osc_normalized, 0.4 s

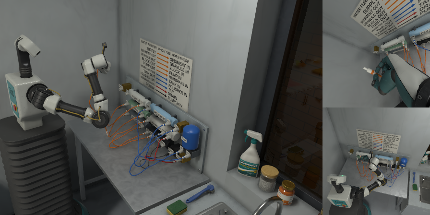R 392 -127 1407, -4 97 -23, 89 -7 -45, 0, tips 17 36 107, 19 53 109, 7 45 62, -11 43 56, -22 42 51. Base. Camera -445 -1689 1970, 59 67 -44, 76 -64 5

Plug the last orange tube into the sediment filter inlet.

[0.000, 0.009, -0.001, 0.000, 0.000, 0.000, 1.00, 0.000, 0.000, 0.000, 0.000, 0.000, 0.000, 0.000, 0.000, 0.000, 0.000, 0.000, 0.000, 0.000, 0.000, 0.000, -0.007, 0.207, 0.212]
